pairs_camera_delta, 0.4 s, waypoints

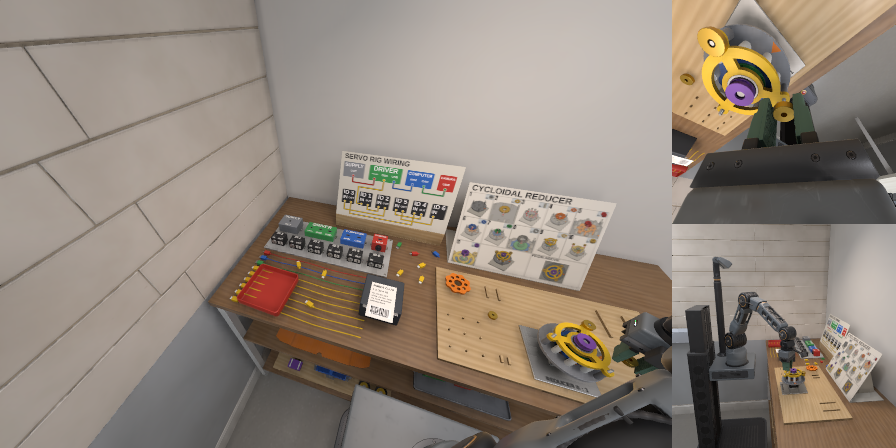R 615 282 483, 0 74 67, 66 50 -55, 23. Base. Head 18 42. Camera 697, 0 -74 -67

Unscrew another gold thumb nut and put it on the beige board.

position x=+84 y=-26 z=+41 rotation rx=+0.4 ry=-13.8 rz=-12.2 grip=-4 | base forward=+0 left=+0 turn_left=+0.0
